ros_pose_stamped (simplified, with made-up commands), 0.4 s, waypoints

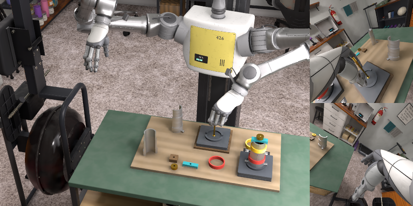R 594 -318 1122, 0 0 -100, 100 0 0, 104, tips 9 -10 133, 25 112 135, 7 113 135, -11 113 131. L 595 173 957, -1 -20 -98, -95 32 -6, 7, tips 17 -33 122, 19 -67 124, 7 -47 80, -11 -44 71. Base. Camera 1946 521 2029, -75 -33 -58, -40 92 -1
right_pose: {position: {x: 0.5938, y: -0.3184, z: 1.1220}, orientation: {x: -0.707, y: -0.707, z: 0.001, w: 0.001}}
right_gripper: {position: 0.1037}
right_thumb: {thumb_x: 0.0088, thumb_y: -0.0100, thumb_z: 0.1331}
right_index: {index_x: 0.0249, index_y: 0.1123, index_z: 0.1349}
right_middle: {middle_x: 0.0065, middle_y: 0.1127, middle_z: 0.1353}
right_ring: {ring_x: -0.0114, ring_y: 0.1131, ring_z: 0.1313}
left_pose: {position: {x: 0.5946, y: 0.1734, z: 0.9574}, orientation: {x: 0.579, y: -0.809, z: 0.078, w: 0.060}}
left_gripper: {position: 0.0075}
left_thumb: {thumb_x: 0.0168, thumb_y: -0.0332, thumb_z: 0.1222}
left_index: {index_x: 0.0185, index_y: -0.0667, index_z: 0.1238}
left_middle: {middle_x: 0.0067, middle_y: -0.0470, middle_z: 0.0803}
left_ring: {ring_x: -0.0108, ring_y: -0.0437, ring_z: 0.0712}
base: {forward: 0.0000, left: 0.0000, turn_left: 0.000}

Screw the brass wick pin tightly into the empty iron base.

right_pose: {position: {x: 0.5938, y: -0.3189, z: 1.1216}, orientation: {x: -0.707, y: -0.707, z: 0.001, w: 0.001}}
right_thumb: {thumb_x: 0.0088, thumb_y: -0.0099, thumb_z: 0.1331}
right_index: {index_x: 0.0249, index_y: 0.1122, index_z: 0.1349}
left_pose: {position: {x: 0.5941, y: 0.1722, z: 0.9577}, orientation: {x: 0.841, y: -0.531, z: 0.100, w: 0.022}}
left_gripper: {position: 0.0050}
left_thumb: {thumb_x: 0.0168, thumb_y: -0.0352, thumb_z: 0.1222}
left_index: {index_x: 0.0185, index_y: -0.0657, index_z: 0.1239}
left_middle: {middle_x: 0.0067, middle_y: -0.0469, middle_z: 0.0807}
left_ring: {ring_x: -0.0108, ring_y: -0.0437, ring_z: 0.0721}
